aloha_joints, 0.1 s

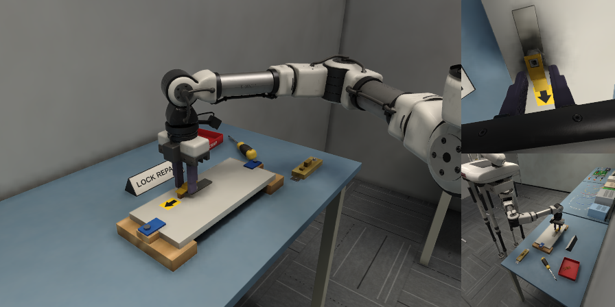R joints 33 92 -89 103 -88 91 -32, 720 161 71, 1 -1 -100, -98 -21 -1, 30. Torso joints 594. Base. Camera 163 506 459, 68 -59 -43, -65 -76 1
[0.571, 1.610, -1.551, 1.793, -1.539, 1.584, -0.557, 0.27, 0.594, 0.000, 0.000, 0.000]

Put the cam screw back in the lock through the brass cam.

[0.576, 1.629, -1.530, 1.794, -1.516, 1.600, -0.560, 0.27, 0.594, 0.000, 0.000, 0.000]
